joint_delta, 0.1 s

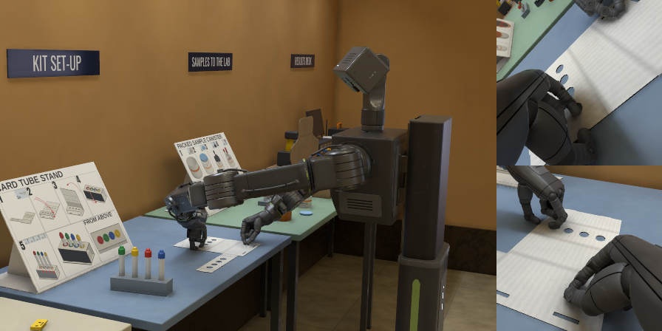R joints 61 55 -93 124 17 -41 109, 450 -72 11, 1 59 -80, 100 -1 1, 0, tips 15 35 103, 14 44 104, 6 37 58, -8 34 51, -18 34 46. L joints 78 23 -97 64 119 -52 -63, 570 32 -2, 1 -1 -100, 0 100 -1, 9, tips 14 -24 90, 15 -53 91, 5 -37 55, -8 -33 49, -18 -34 44. Torso joints 662. Base. Camera -376 1854 605, 39 -91 -16, -92 -40 2

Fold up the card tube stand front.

R494495497494496499502500t498504499i500496499m500500498r500501498l500501498 L525543476604431583550491t500494498i501507497m500499498r500499499l500500500 B500500500
